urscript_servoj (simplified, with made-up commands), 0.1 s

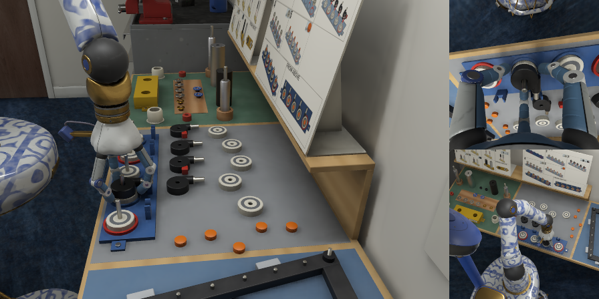R joints -35 31 -52 134 -135 -34 75, 379 -63 37, 0 -1 -100, 61 79 -1, 55, tips 0 -35 146, 31 18 146, -31 18 146. Torso joints 503. Base. Camera 490 -719 479, 12 86 -49, 99 -13 1
servoj([-0.6126, 0.5436, -0.9107, 2.3392, -2.3521, -0.5955, 1.3153])
rq_move(157)
set_thumb([0.000, -0.035, 0.146])
set_index([0.031, 0.018, 0.146])
set_middle([-0.031, 0.018, 0.146])
set_torso([0.503])
set_base([0.000, 0.000, 0.0000])

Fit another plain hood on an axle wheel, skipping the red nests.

servoj([-0.6298, 0.5330, -0.9307, 2.3387, -2.3700, -0.6063, 1.3301])
